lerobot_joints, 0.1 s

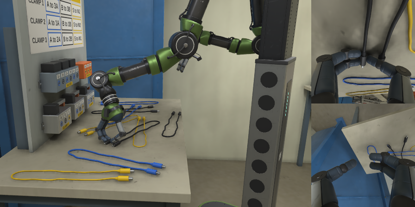R joints -17 -19 122 -39 -81 -86, 432 -185 192, 36 13 -92, -34 94 0, 26, tips 0 -22 129, 12 21 131, -12 21 131. L joints 38 12 59 -30 -99 -29, 352 525 1, 0 20 -98, -100 -2 -1, 10, tips 0 15 129, 12 -13 130, -12 -12 131. Torso joints 830. Base. Camera -321 1254 405, 52 -82 -25, -84 -54 1
{"right_j1.pos": -16.5, "right_j2.pos": -18.8, "right_j3.pos": 122.3, "right_j4.pos": -39.2, "right_j5.pos": -80.9, "right_j6.pos": -86.5, "right_grip.pos": 20, "right_thumb_x.pos": 0.0, "right_thumb_y.pos": -22.2, "right_thumb_z.pos": 129.2, "right_index_x.pos": 11.5, "right_index_y.pos": 20.7, "right_index_z.pos": 130.6, "right_middle_x.pos": -11.5, "right_middle_y.pos": 20.7, "right_middle_z.pos": 130.6, "left_j1.pos": 37.6, "left_j2.pos": 12.4, "left_j3.pos": 59.1, "left_j4.pos": -30.3, "left_j5.pos": -99.4, "left_j6.pos": -29.5, "left_grip.pos": 8, "left_thumb_x.pos": 0.0, "left_thumb_y.pos": 14.9, "left_thumb_z.pos": 129.0, "left_index_x.pos": 11.5, "left_index_y.pos": -13.0, "left_index_z.pos": 129.9, "left_middle_x.pos": -11.5, "left_middle_y.pos": -12.3, "left_middle_z.pos": 131.2, "t1.pos": 830.5, "forward.pos": 0.0, "left.pos": 0.0, "turn_left.pos": 0.0}

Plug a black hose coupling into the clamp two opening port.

{"right_j1.pos": -16.6, "right_j2.pos": -18.7, "right_j3.pos": 122.3, "right_j4.pos": -39.2, "right_j5.pos": -81.0, "right_j6.pos": -86.5, "right_grip.pos": 21, "right_thumb_x.pos": 0.0, "right_thumb_y.pos": -22.4, "right_thumb_z.pos": 129.3, "right_index_x.pos": 11.5, "right_index_y.pos": 21.4, "right_index_z.pos": 130.7, "right_middle_x.pos": -11.5, "right_middle_y.pos": 21.4, "right_middle_z.pos": 130.7, "left_j1.pos": 37.6, "left_j2.pos": 12.6, "left_j3.pos": 58.2, "left_j4.pos": -30.2, "left_j5.pos": -98.7, "left_j6.pos": -29.1, "left_grip.pos": 0, "left_thumb_x.pos": 0.0, "left_thumb_y.pos": 7.4, "left_thumb_z.pos": 124.4, "left_index_x.pos": 11.5, "left_index_y.pos": -8.6, "left_index_z.pos": 127.9, "left_middle_x.pos": -11.5, "left_middle_y.pos": -6.9, "left_middle_z.pos": 127.1, "t1.pos": 830.0, "forward.pos": 0.0, "left.pos": 0.0, "turn_left.pos": 0.0}
